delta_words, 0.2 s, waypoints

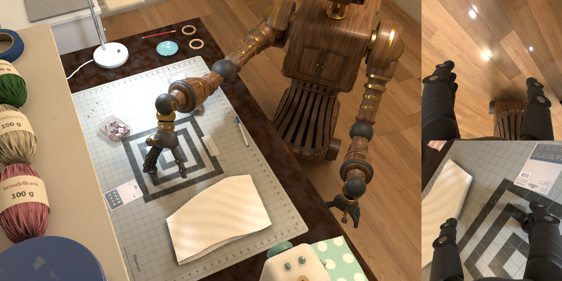R -165 1187 738, -3 74 -67, -87 31 39, 126, tips 0 -76 145, 23 74 147, 0 74 147, -23 74 146. L 521 1503 718, 0 100 0, -93 0 36, 126, tips 0 76 145, 23 -74 147, 0 -74 147, -23 -74 147. Camera 1994, 0 81 59, 100 1 0

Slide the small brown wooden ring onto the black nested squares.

R right 28 up 1 away 18 tipaway 5 ccw 2 tipright 5t500500500i500500500m500500500r500500500 L right 0
